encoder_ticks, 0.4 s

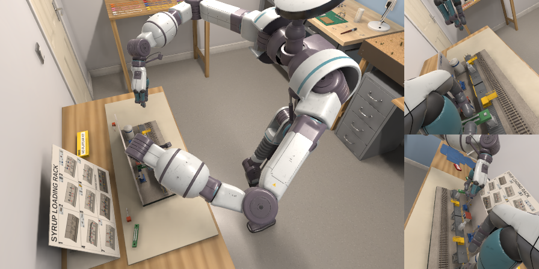R joints 102 66 -95 106 106 -51 -32, 641 -261 1083, 0 0 -100, 42 91 0, 10, tips 22 36 153, 23 80 155, 8 55 92. L joints 66 32 -49 92 79 -81 -35, 695 65 1003, -4 7 -100, -16 98 7, 2, tips 24 -42 134, 27 -73 135, 8 -55 79. Torso joints 543. Base. Camera 686 809 1958, -21 -64 -74, -95 31 -1
3208,2797,966,3259,3258,1463,1685,10,22,36,153,23,80,155,8,55,92,2796,2410,1485,3091,2942,1125,1654,2,24,-42,134,27,-73,135,8,-55,79,543,0,0,2048

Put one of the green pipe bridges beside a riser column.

3208,2798,966,3260,3257,1463,1687,10,22,36,153,23,80,155,8,55,92,2811,2388,1483,3037,2985,1083,1637,0,25,-48,132,28,-67,132,9,-55,79,543,0,0,2048
